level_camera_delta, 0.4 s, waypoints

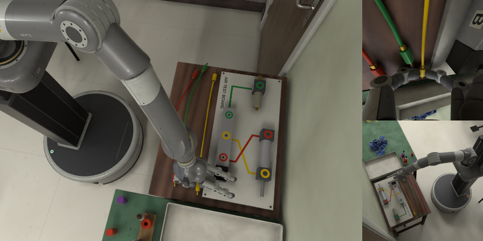R 28 994 108, 21 91 -35, 96 -27 -12, 9, tips 0 -17 158, 30 127 154, 0 15 161, -30 125 157. Camera 1008, -3 94 34, 100 3 0

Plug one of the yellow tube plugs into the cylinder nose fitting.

R500495500499500501491t500518489i500492507m500472480r500489509
